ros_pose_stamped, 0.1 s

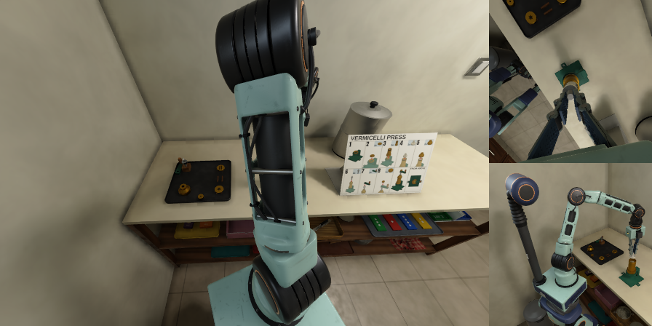R 415 -254 1054, 1 0 -100, 83 -55 1, 15. Base. Head -22 45. Camera -5 104 1497, 66 -27 -71, -38 -93 0
pose: {position: {x: 0.4154, y: -0.2537, z: 1.0540}, orientation: {x: 0.881, y: 0.473, z: 0.005, w: 0.002}}
gripper: {position: 0.0146}
base: {forward: 0.0000, left: 0.0000, turn_left: 0.000}
head: {pan: -0.385, tilt: 0.784}

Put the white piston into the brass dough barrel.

pose: {position: {x: 0.4100, y: -0.2634, z: 1.0507}, orientation: {x: 0.881, y: 0.473, z: 0.003, w: 0.004}}
gripper: {position: 0.0000}
